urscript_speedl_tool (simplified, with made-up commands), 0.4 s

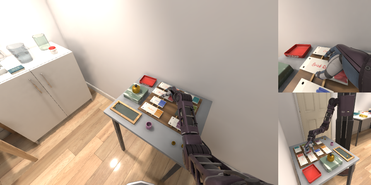R 171 572 539, -59 70 41, 58 0 82, 36, tips 13 6 104, 13 73 105, 5 36 62, -8 34 55, -18 33 50. Base. Head -10 47. Camera 1388, 0 73 69, 100 0 0

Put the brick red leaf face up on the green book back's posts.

speedl(in_tool([-0.018, 0.002, 0.018, 0.00, 0.00, 0.00]), a=5)
rq_move(177)
set_thumb([0.000, 0.022, 0.000])
set_index([-0.001, -0.024, 0.001])
set_middle([0.000, 0.000, 0.000])
set_ring([0.000, 0.000, 0.000])
set_little([0.000, 0.000, 0.000])
set_base([0.000, 0.000, 0.000])
set_head([0.00, 0.00])
